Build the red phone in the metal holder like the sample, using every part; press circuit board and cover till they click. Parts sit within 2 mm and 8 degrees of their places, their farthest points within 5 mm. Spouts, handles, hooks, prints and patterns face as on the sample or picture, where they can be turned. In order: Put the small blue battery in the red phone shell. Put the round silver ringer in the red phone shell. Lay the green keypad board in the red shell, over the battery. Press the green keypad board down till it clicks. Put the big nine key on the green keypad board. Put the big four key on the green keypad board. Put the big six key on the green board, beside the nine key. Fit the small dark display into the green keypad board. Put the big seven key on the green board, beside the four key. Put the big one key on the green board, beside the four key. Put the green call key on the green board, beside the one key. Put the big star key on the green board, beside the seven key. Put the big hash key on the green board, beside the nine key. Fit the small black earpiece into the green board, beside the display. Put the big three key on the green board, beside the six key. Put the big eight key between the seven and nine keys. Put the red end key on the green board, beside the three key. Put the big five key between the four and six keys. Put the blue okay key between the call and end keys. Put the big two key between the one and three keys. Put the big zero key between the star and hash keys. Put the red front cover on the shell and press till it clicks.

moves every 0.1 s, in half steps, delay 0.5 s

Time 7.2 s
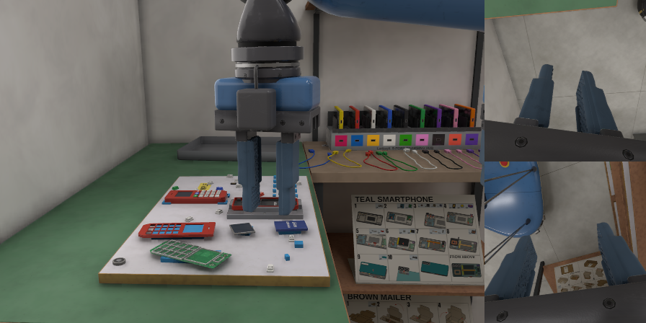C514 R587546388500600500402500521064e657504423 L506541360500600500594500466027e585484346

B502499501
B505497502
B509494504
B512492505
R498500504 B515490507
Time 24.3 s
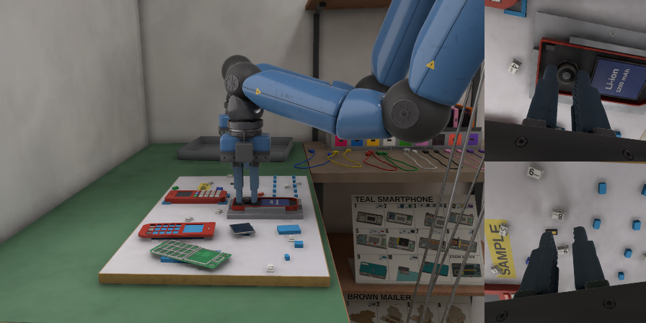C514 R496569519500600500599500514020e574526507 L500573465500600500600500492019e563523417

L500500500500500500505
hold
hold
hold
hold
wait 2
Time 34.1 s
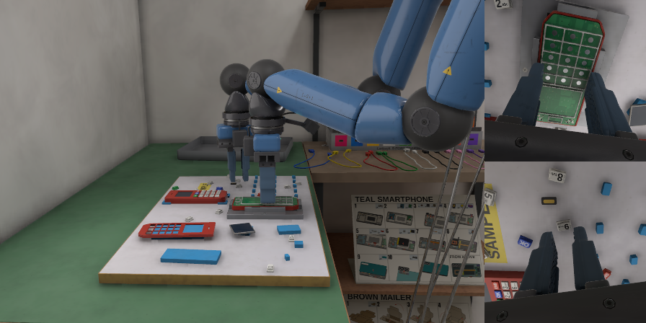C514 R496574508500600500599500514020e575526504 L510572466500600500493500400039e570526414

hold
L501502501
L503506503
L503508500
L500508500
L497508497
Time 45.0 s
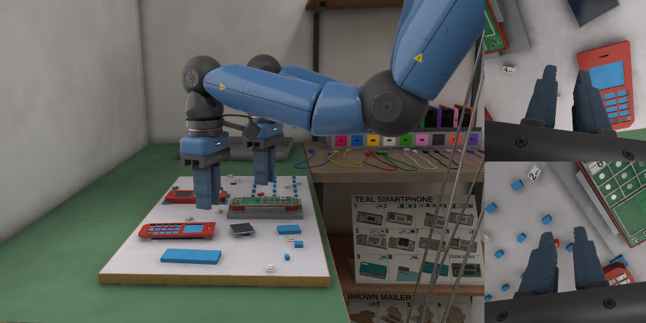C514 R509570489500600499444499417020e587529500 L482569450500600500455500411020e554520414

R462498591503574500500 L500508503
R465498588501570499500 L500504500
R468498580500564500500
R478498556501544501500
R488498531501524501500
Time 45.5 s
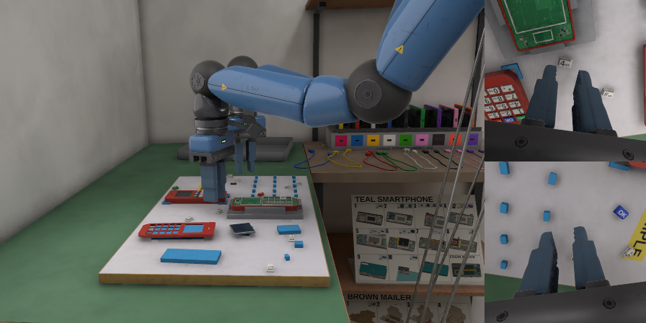C514 R498570515500600499403500476020e577527505 L484572466500600499455500411020e551517422

R497500511
hold
hold
R499498499500500500500
hold
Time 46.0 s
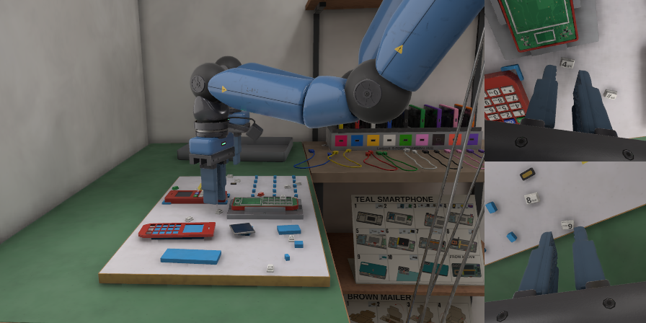C514 R490570536500600499405500531020e566523513 L484573466500600500455500411020e551516422

hold
L500504500
L501508499
L501510499500502500500
L501512499500504500500
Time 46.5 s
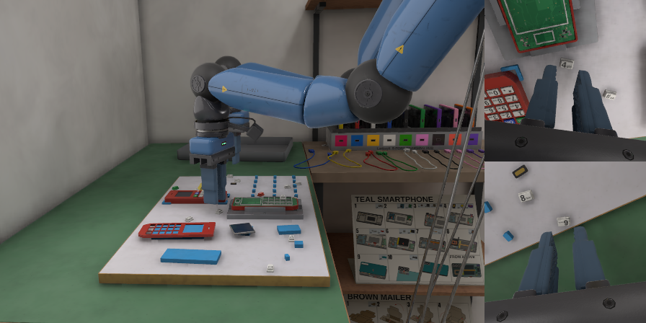C514 R490570536500600499406500534020e566522514 L484573466500600500455500411020e551517422

L500512500
L500512500
L500512500
L500510500
hold
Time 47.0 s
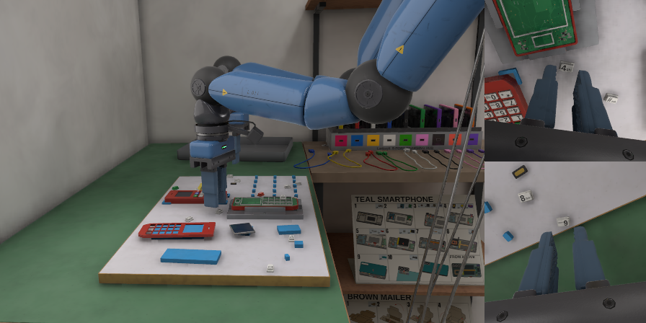C514 R490570536500600499406500533020e565522514 L484575466500600500454500411020e551517422

hold
hold
hold
hold
hold
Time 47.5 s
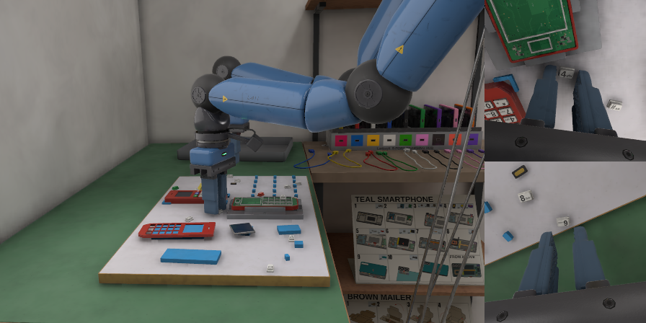C514 R490570536500600499406500533020e566522514 L484578466500600500454500411020e551517422

L501498499
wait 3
L501500501500500500489
hold
L500500500
hold
hold
L500500500500500500497
hold
hold
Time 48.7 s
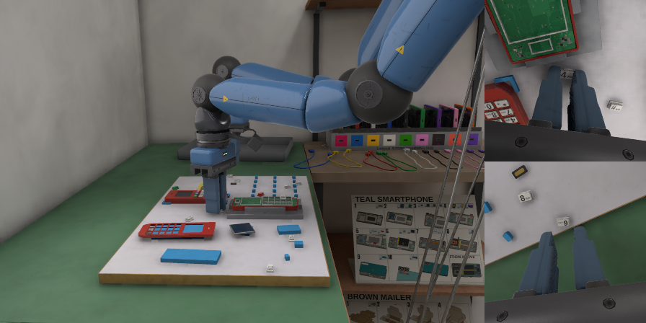C514 R490570536500600499406500533020e566522514 L484578466500600500454500411012e551517422

R500508500 L501490499
R500518500 L501480499
R500520500 L500470500
R500518500 L500464500500502500500
L503470500500506500500
R501502499 L506482500500514500500
L514492498500534500500
L524496496500554500500
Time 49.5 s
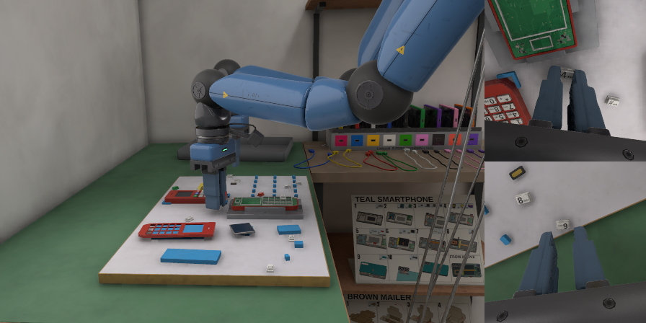C514 R490572536500600499406500533020e566522514 L484575466500600500454500411012e551517422

L531500495500568500500
L533500497500574500500
L533500497500576500500
L531500495500576500500
L531500495500576500500
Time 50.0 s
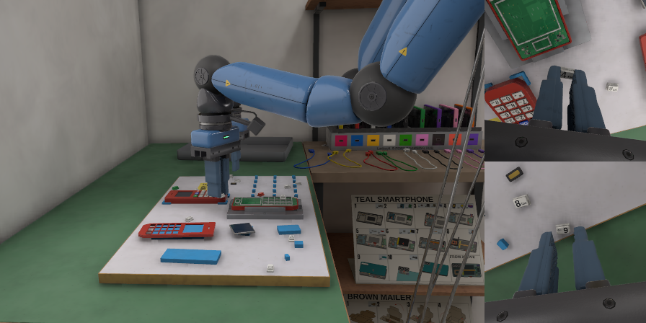C514 R490574536500600499406500533020e566522514 L486569465500600500437500422012e552518421

L533500497500578500500
L533500497499578499500
L533500494499576499500
L531498495500576500500
L533500497500578500500
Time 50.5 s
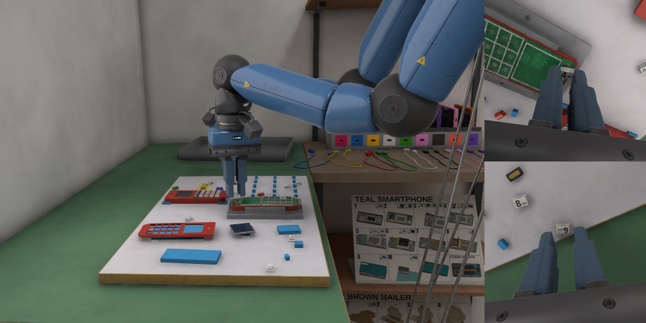C514 R490574536500600499406500533020e566522514 L495569464500600500401500483012e559522418

L533500497500578500500
L533500494500576500500
L531500495500576500500
L533500497500576500500
L531500495500574500500
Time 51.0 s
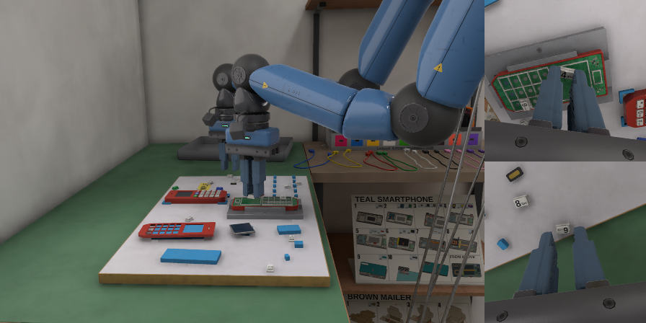C514 R490574536500600499406500533020e566522514 L504569463500600500416500555012e566525415

L528500495500568500500
L520502498500548500500
L513506499499528499500
L506506500499512499500
L500504500500504500500
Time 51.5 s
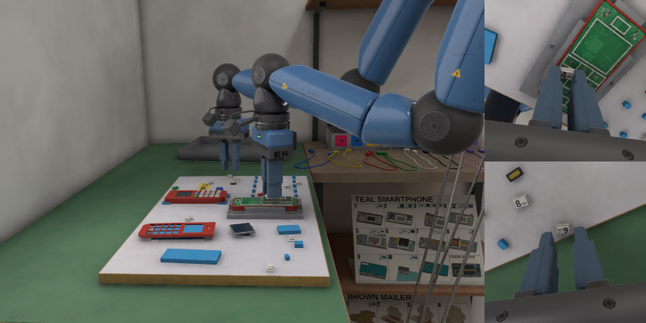C514 R490574536500600499406500533020e566522514 L513569462500600500475500597012e572527411

L500502500
hold
hold
hold
R501504501500504500500 L497500500
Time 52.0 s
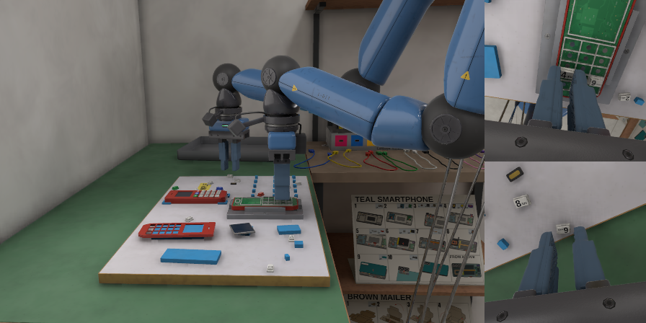C514 R490574536500600499406500533020e566522514 L517570461500600500508500600012e576528410

R501510501500506500500 L497502500500498500500
R501512501500506500500 L499504501
R503512500500506500500 L500506500
R503512500 L500508500
R500510500 L501510499
hold
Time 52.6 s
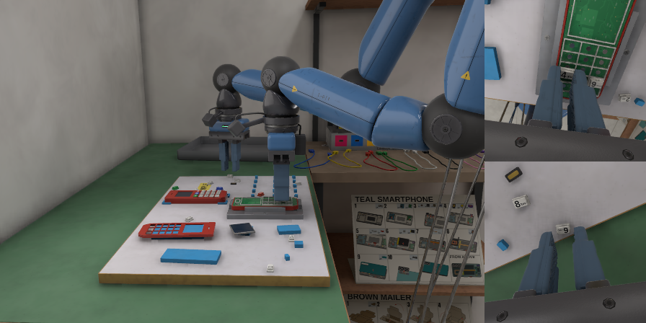C514 R490575536500600499406500535020e566522514 L517571461500600500507500600012e576528409

R500500500
L500500500
hold
R500500500500502500489 L500500500500500500505
hold
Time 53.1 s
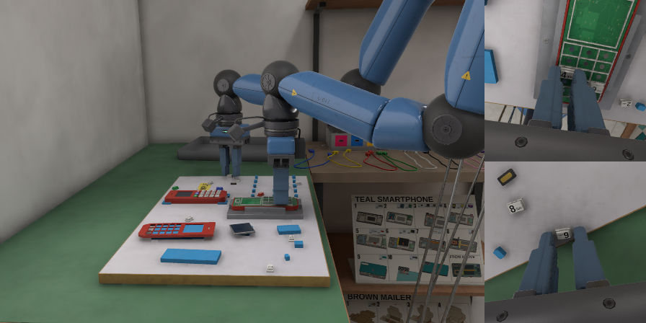C514 R490578537500600499408500538020e566523514 L517573462500600500507500600012e576528409

hold
hold
hold
hold
hold
hold
